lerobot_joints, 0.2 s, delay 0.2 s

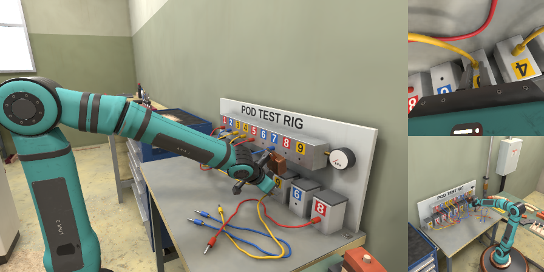R joints 28 -8 126 34 18 -31, 640 -264 49, 72 -19 -67, 37 92 14, 14. Camera -61 -607 479, 68 68 -28, 70 -71 -2
{"j1.pos": 27.9, "j2.pos": -7.7, "j3.pos": 125.5, "j4.pos": 34.1, "j5.pos": 17.7, "j6.pos": -31.0, "grip.pos": 13}

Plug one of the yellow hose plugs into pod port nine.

{"j1.pos": 28.1, "j2.pos": -7.8, "j3.pos": 125.4, "j4.pos": 33.1, "j5.pos": 18.3, "j6.pos": -30.0, "grip.pos": 25}
